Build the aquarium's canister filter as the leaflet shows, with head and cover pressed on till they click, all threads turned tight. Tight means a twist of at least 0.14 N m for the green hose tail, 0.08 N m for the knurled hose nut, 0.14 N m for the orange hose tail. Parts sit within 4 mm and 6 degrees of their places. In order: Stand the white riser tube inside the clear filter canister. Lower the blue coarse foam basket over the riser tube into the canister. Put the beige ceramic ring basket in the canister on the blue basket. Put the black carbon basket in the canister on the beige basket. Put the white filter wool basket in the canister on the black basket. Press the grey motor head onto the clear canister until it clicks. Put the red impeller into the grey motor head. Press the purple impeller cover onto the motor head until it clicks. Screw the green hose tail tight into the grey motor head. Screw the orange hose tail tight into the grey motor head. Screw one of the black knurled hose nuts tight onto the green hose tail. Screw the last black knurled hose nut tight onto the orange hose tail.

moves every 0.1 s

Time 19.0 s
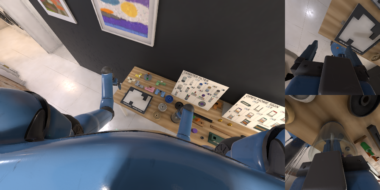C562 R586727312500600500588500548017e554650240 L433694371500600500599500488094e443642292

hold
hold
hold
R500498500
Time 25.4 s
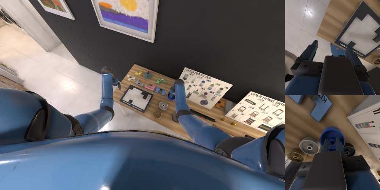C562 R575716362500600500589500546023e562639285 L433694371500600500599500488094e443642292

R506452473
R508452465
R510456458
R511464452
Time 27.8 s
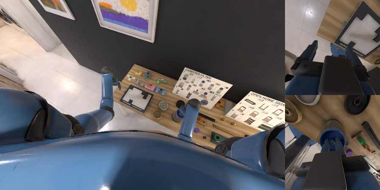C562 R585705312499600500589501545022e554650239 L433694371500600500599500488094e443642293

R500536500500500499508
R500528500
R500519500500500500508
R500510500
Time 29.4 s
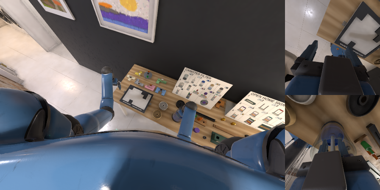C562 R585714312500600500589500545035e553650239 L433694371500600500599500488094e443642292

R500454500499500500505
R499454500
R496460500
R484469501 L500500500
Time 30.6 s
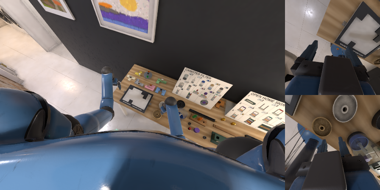C562 R546711317500600499590500545040e555650237 L433694371500600500599500488094e443642292

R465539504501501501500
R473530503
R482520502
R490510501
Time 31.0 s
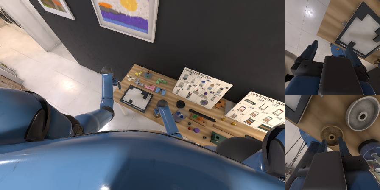C562 R536722318500600500590500544040e555650241 L433694371500600500599500488094e443642292

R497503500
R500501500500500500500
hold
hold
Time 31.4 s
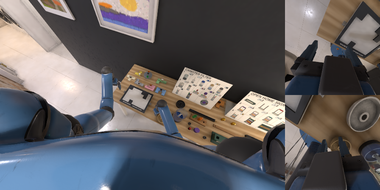C562 R535723318500600500590500544040e555650242 L433694371500600500599500488094e443642292

hold
hold
R495490503 L506503493500500500460
R490480507 L513506485500500500460
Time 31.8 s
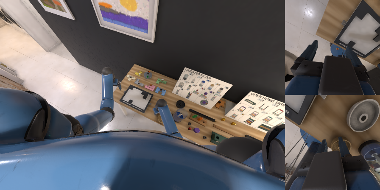C562 R534720319500600500590500544040e555650242 L435695369500600500599500488094e444642291

R489477508 L521511475500500500460
R490479507 L528515467
R493487505 L533517461500500500460
L534517460500500500466
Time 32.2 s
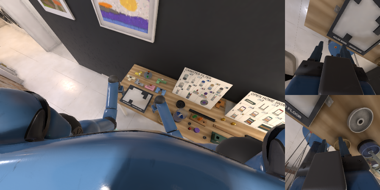C562 R530713322500600500590500544040e554650245 L446701357500600500599500488059e448647277

L534518460
L534518460500501499500
L534518460
R500499500 L534518460
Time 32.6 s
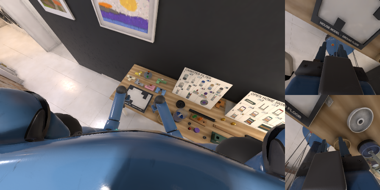C562 R530713322500600500590500544040e554650246 L463709337500600500599500487040e449650260

L533518461
L531516465
L524512473
L516508482
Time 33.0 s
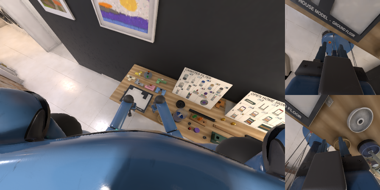C562 R530712322500600500590500544040e554650246 L475716323500600500599500487040e446650250

L508504491
R500500500
hold
hold
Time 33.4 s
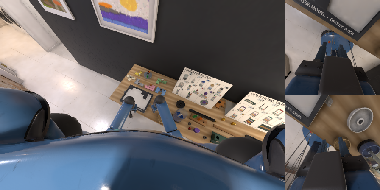C562 R531713322500600500590500544040e554650245 L476716322500600500599500487040e445650248

hold
hold
B500501496
B500503490
B500506482
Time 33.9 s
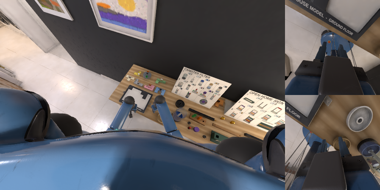C562 R530713322500600500590500544040e554650245 L476716322500600500599500487040e445650249

B500508474
B500511467
B500513460
B500514454
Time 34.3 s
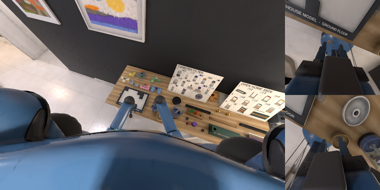C562 R530713322500600500590500544040e554650245 L476716322500600500599500487040e445650249

B501515447
B501518442
B501520437
B501521432
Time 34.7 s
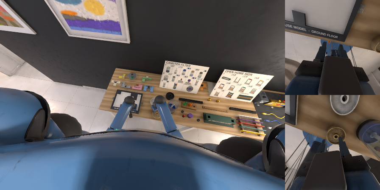C562 R530713322500600500590500544040e554650247 L476716322500600500599500487040e445650247

B501521428
B501523424
B501524422
L500500500 B501525420
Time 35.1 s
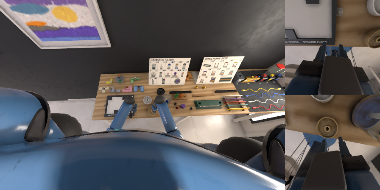C562 R530713322500600500590500544040e554650247 L476716322500600500599500487040e446650247

B502524418
B502525417
B501525417
B501525418
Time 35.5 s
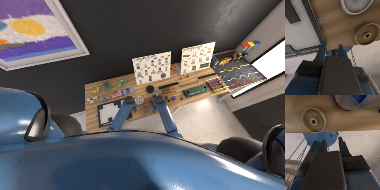C562 R531713322500600500590500544040e555650247 L476716322500600500599500487040e446650247

B501524420
B501524422
B501523425
B501522428
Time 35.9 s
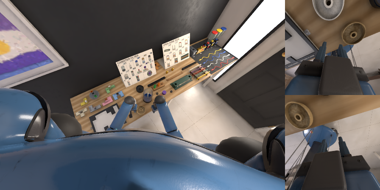C562 R531713322500600500590500544040e555650247 L476716322500600500599500487040e446650247

B501521432
B501519436
B501518441
B501516447
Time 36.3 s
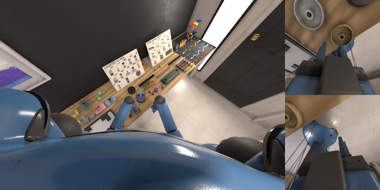C562 R531713322500600500590500544040e554650246 L476716322500600500599500487040e446650247

B500514454
B500512460
B500510467
B500508474
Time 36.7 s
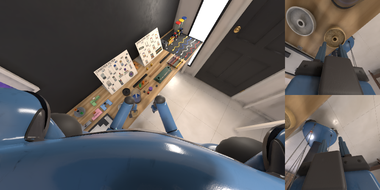C562 R531713322500600500590500544040e554650246 L476716322500600500599500487040e446650248

B500506481
B500503488
hold
hold
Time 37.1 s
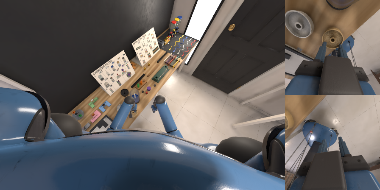C562 R531713322500600500590500544040e554650245 L476716322500600500599500487040e445650248

L501501500
L500507500
L500515500500501500500
L501524501
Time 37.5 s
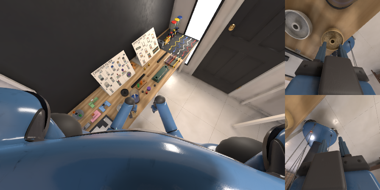C562 R530713322500600500590500544040e554650246 L476721322500600500599500486040e445650249

L501528501500501500500
L501524500
L500517500
L500508500
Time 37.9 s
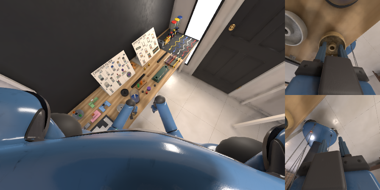C562 R530713322500600500590500544040e554650245 L476731322500600500599500485040e446650251

hold
hold
L500499500500500500483
hold
L500500500
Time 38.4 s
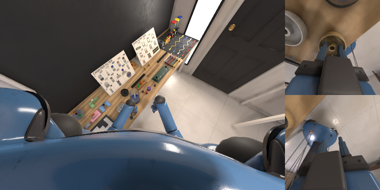C562 R530713322500600500590500544040e554650245 L476731322500600500599500485028e446650252

hold
hold
L500500500500500500497
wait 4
L500490500
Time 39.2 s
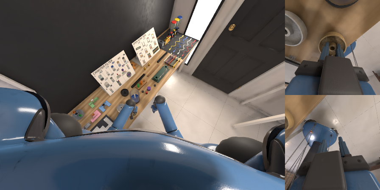C562 R530713322500600500590500544040e554650245 L476731322500600500599500485024e446650252

L500479500
L500465501
L501453503
L501446507
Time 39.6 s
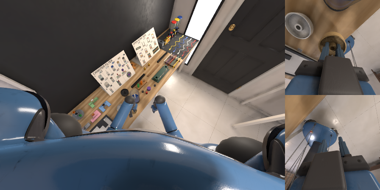C562 R531713322500600500590500544040e554650246 L477713323500600500599500485024e446650250

L501445511
L502448520
L503455530
L504468541
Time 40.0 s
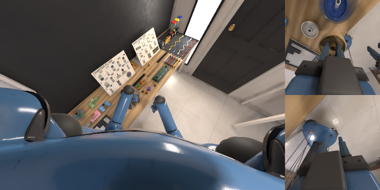C562 R531713322500600500590500544040e554650246 L477694332500600500599500486024e449650258

L504483549
L504495552
L504503550
L503506539
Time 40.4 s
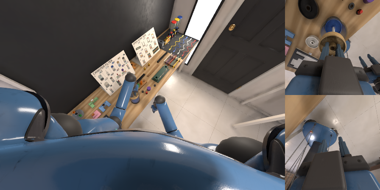C562 R530713322500600500590500544040e554650245 L479691355500600499599500486024e455647278

L503506525
L501503512
L500500503
hold
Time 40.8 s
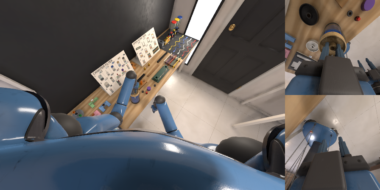C562 R530713322500600500590500544040e554650245 L480692360500600500599500486024e457645285

hold
L501507500
L501515501
L500518500
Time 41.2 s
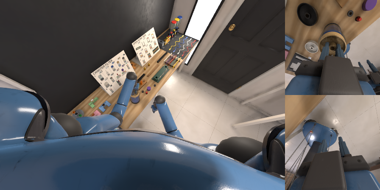C562 R530713322500600500590500544040e554650245 L480697360500600500599500486024e457645284

L500519500
L500524499
L500529499
L500533500
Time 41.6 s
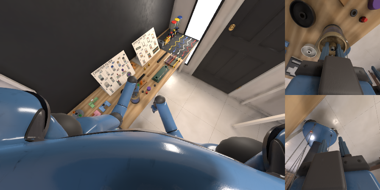C562 R530713322500600500590500544040e554650246 L480708360500600500599500486024e457645284

L500533501
L500526500
L500518499
L500509499
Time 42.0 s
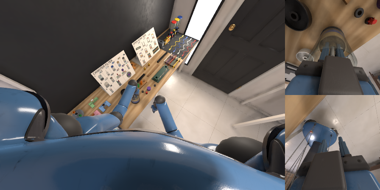C562 R530713322500600500590500544040e554650245 L480719360500600500599500485024e457644285

hold
hold
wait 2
L500500500500501500510
hold
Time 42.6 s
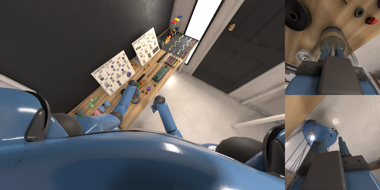C562 R530713322500600500590500544040e554650245 L480719360500600500599500485024e457644285

hold
hold
hold
hold
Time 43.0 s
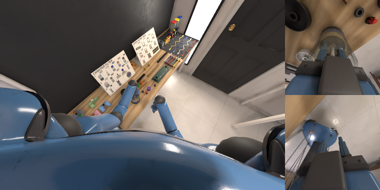C562 R530713322500600500590500544040e554650245 L480719360500600500599500485034e457644285

L500494500
L500484500
L500471500
L500457500
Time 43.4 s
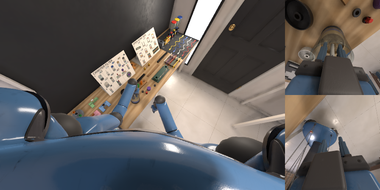C562 R530713322500600500590500544040e554650245 L480712360500600500599500485034e457645284

L499452500500500500506
L496457502
L488467509
L475477518500499500500
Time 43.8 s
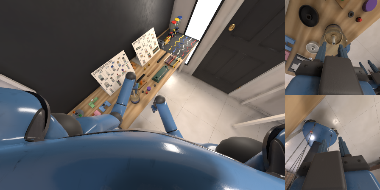C562 R530713322500600500590500544040e554650246 L477694362500600500599500485040e456644286

L464492525
L458510529499499501500
L459526527
L464538523500499500500
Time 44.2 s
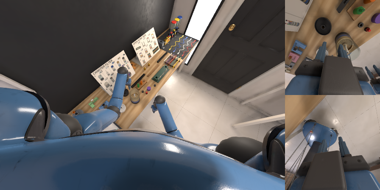C562 R531713322500600500590500544040e554650245 L463695372500600500599500486040e452641294

L472545517501499500500
L479549512
L486545507501499501500
L492534504
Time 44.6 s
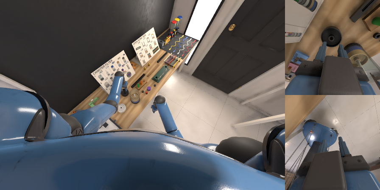C562 R531713322500600500590500544040e554650245 L450717379500600499599500488040e449637303

L497521502
hold
L500502499
hold
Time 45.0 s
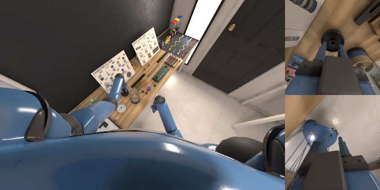C562 R530713322500600500590500544040e554650245 L449723380499600500599501488040e449635305

hold
L501508501
L502517501
L501519501
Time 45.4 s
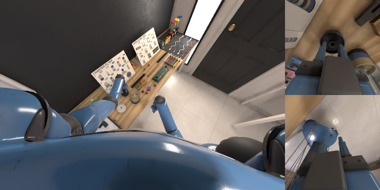C562 R530713322500600500590500544040e554650246 L450725380499600500599501488040e449633308

L500516500
L500508500
L500502500
hold
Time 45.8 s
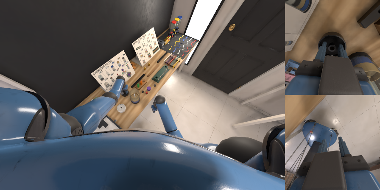C562 R530713322500600500590500544040e554650245 L450731380499600500599501488040e449630312

L500500500500500499482
hold
hold
L500499500
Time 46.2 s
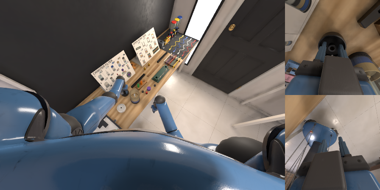C562 R530713322500600500590500544040e554650245 L450731380500600500599500488036e449630312

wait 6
L501499500
hold
hold
hold
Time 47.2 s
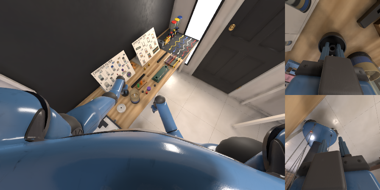C562 R530713322500600500590500544040e554650245 L450731380500600500599500488024e449630312

L500490500
L500479500
L499465500
L499453499
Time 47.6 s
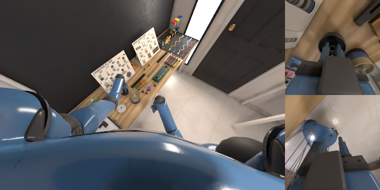C562 R530713322500600500590500544040e554650245 L450725380500600500599500488024e449635305

L502446497
L506445494
L514448489
L523455484
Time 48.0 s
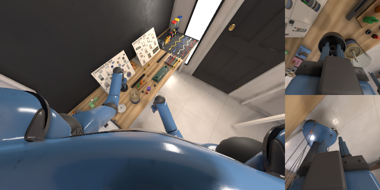C562 R531713322500600500590500544040e554650245 L452701378500600501599500488024e450640297

L533468478
L541481473
L545495471
L543505474
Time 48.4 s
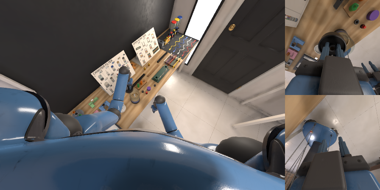C562 R530713322500600500590500544040e554650245 L469689367500600501599500488024e454643289

L533508480
L522507487
L511504493
hold
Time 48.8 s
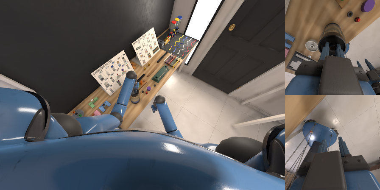C562 R530713322500600500590500544040e554650245 L480692360500600500599500488024e457645284

hold
hold
L500507501
L500514501
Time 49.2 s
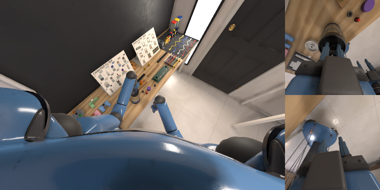C562 R530713322500600500590500544040e554650245 L480694360500600500599500488024e457645285

L500518500
L500520500
L500526500
L500530500
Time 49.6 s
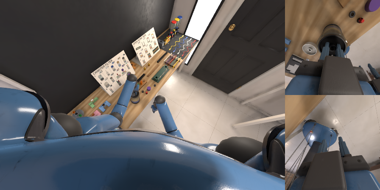C562 R530713322500600500590500544040e554650245 L480702361500600500599500488024e457645284

L500526500
L500518500
L500509500
hold
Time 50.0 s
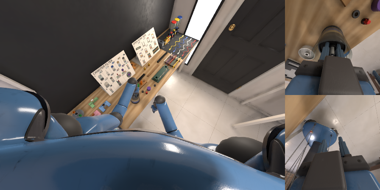C562 R530713322500600500590500544040e554650245 L480712361500600500599500488024e457645285

hold
hold
L500500499500500500510
hold
hold
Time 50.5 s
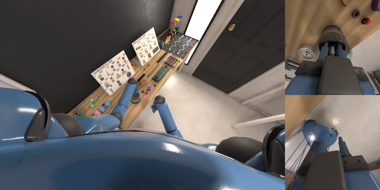C562 R530713322500600500590500544040e554650245 L480712360500600500599500488029e457645284

L500499500
L500498500
L500490500
L500480500500500500506
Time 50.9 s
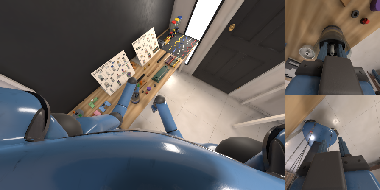C562 R530713322500600500590500544040e554650245 L480709360500600500599500488039e457645284

L500468500
L498461499
L493464494
L485472487
